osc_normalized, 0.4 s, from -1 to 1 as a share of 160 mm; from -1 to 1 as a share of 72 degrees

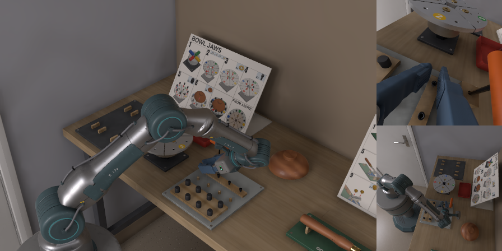R 408 -405 29, 43 68 -59, 85 -53 1, 16. Base. Camera -977 -443 1202, 81 6 -59, 6 -100 -1

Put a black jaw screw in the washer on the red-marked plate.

[-0.005, 0.002, -0.009, 0.000, 0.000, 0.000, 0.65, 0.000, 0.000, 0.000]
